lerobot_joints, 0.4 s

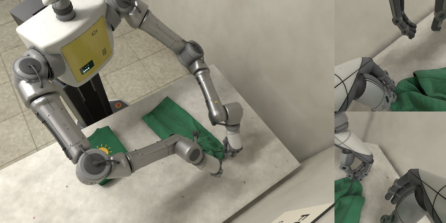R joints 72 32 -85 82 45 -48 69, 764 -15 108, -2 8 -100, 96 27 0, 32, tips 15 27 134, 25 75 135, 6 75 135, -11 75 131. L joints 52 27 -49 66 56 -50 7, 793 125 37, -5 -7 -100, -84 54 0, 0, tips 18 -48 132, 26 -61 135, 6 -59 135, -11 -54 131. Torso joints 776. Base. Camera 748 -370 1165, -25 39 -89, 81 58 3
{"right_j1.pos": 71.7, "right_j2.pos": 32.2, "right_j3.pos": -85.2, "right_j4.pos": 81.9, "right_j5.pos": 45.4, "right_j6.pos": -47.8, "right_j7.pos": 69.2, "right_grip.pos": 31, "right_thumb_x.pos": 14.6, "right_thumb_y.pos": 26.7, "right_thumb_z.pos": 134.3, "right_index_x.pos": 24.9, "right_index_y.pos": 74.6, "right_index_z.pos": 135.4, "right_middle_x.pos": 6.4, "right_middle_y.pos": 74.7, "right_middle_z.pos": 135.3, "right_ring_x.pos": -11.4, "right_ring_y.pos": 75.4, "right_ring_z.pos": 131.3, "left_j1.pos": 51.9, "left_j2.pos": 27.4, "left_j3.pos": -49.2, "left_j4.pos": 65.5, "left_j5.pos": 56.3, "left_j6.pos": -50.1, "left_j7.pos": 7.3, "left_grip.pos": 0, "left_thumb_x.pos": 18.4, "left_thumb_y.pos": -48.4, "left_thumb_z.pos": 131.8, "left_index_x.pos": 25.7, "left_index_y.pos": -61.1, "left_index_z.pos": 135.2, "left_middle_x.pos": 5.9, "left_middle_y.pos": -58.6, "left_middle_z.pos": 134.5, "left_ring_x.pos": -11.2, "left_ring_y.pos": -54.4, "left_ring_z.pos": 131.4, "t1.pos": 775.8, "forward.pos": 0.0, "left.pos": 0.0, "turn_left.pos": 0.0}

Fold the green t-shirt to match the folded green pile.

{"right_j1.pos": 71.5, "right_j2.pos": 31.6, "right_j3.pos": -85.3, "right_j4.pos": 80.3, "right_j5.pos": 45.6, "right_j6.pos": -47.0, "right_j7.pos": 68.4, "right_grip.pos": 45, "right_thumb_x.pos": 13.3, "right_thumb_y.pos": 18.0, "right_thumb_z.pos": 134.4, "right_index_x.pos": 24.8, "right_index_y.pos": 83.3, "right_index_z.pos": 135.4, "right_middle_x.pos": 6.3, "right_middle_y.pos": 83.4, "right_middle_z.pos": 135.3, "right_ring_x.pos": -11.4, "right_ring_y.pos": 83.7, "right_ring_z.pos": 131.3, "left_j1.pos": 52.2, "left_j2.pos": 26.1, "left_j3.pos": -49.5, "left_j4.pos": 62.6, "left_j5.pos": 56.6, "left_j6.pos": -48.6, "left_j7.pos": 5.8, "left_grip.pos": 0, "left_thumb_x.pos": 22.3, "left_thumb_y.pos": -79.5, "left_thumb_z.pos": 113.6, "left_index_x.pos": 20.8, "left_index_y.pos": -37.9, "left_index_z.pos": 124.1, "left_middle_x.pos": 5.6, "left_middle_y.pos": -46.8, "left_middle_z.pos": 128.5, "left_ring_x.pos": -11.2, "left_ring_y.pos": -54.4, "left_ring_z.pos": 131.4, "t1.pos": 775.8, "forward.pos": 0.1, "left.pos": 0.2, "turn_left.pos": 0.0}
